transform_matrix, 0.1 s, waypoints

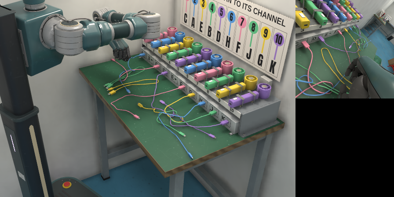R 453 -19 109, 2 4 -100, -7 -100 -4, 11, tips 17 29 107, 17 66 108, 7 43 74, -10 40 66, -21 39 59. Base. Camera -626 -1095 892, 64 54 -55, 65 -76 0
matrix: 0.997 -0.073 0.019 0.453 -0.073 -0.997 0.037 -0.019 0.017 -0.038 -0.999 0.109; gripper: 0.011; thumb: 0.017 0.029 0.107; index: 0.017 0.066 0.108; middle: 0.007 0.043 0.074; ring: -0.010 0.040 0.066; little: -0.021 0.039 0.059
base: 0.000 0.000 0.000

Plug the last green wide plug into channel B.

matrix: 0.887 -0.456 0.073 0.439 -0.458 -0.889 0.007 -0.022 0.062 -0.039 -0.997 0.104; middle: 0.007 0.043 0.073
base: 0.000 -0.001 0.000
